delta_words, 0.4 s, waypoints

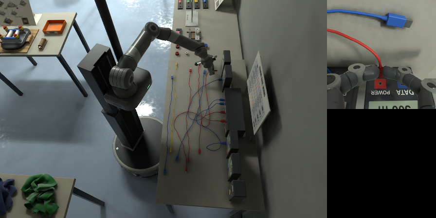R 285 1455 1214, 44 90 1, 8 -5 100, 4, tips 0 -16 159, 30 123 158, 0 11 161, -30 125 156. Base. Camera 1507, -7 86 51, 100 8 0

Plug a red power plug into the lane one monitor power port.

R right 28 near 2 tipaway 0 close 4t500515491i500500500m500476484 B500500500
